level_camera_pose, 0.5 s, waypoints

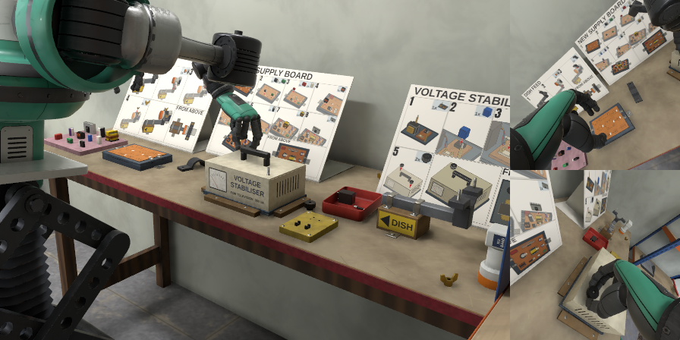R -21 363 1278, 1 100 1, 81 0 -59, 23, tips 14 27 125, 23 65 125, 5 64 126, -10 43 56, -22 42 51. L -343 239 1407, 0 100 0, -64 -1 -77, 43, tips 15 -18 124, 24 -76 126, 6 -76 125, -10 -40 66, -22 -39 60. Base. Camera 1192, 0 32 95, 100 -1 0
R495591570501600501581500441023t500500500i500500500m500500500r500500500l500500500 L414560602500600500436499423043t500500500i500500500m500500500r500500500l500500500 B500500500

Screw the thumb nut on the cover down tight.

R495591570500600501589500546032t500496500i500504500m500506499r500498508l500498506 L414560601500600500436499423043t500499500m501501500l500500499
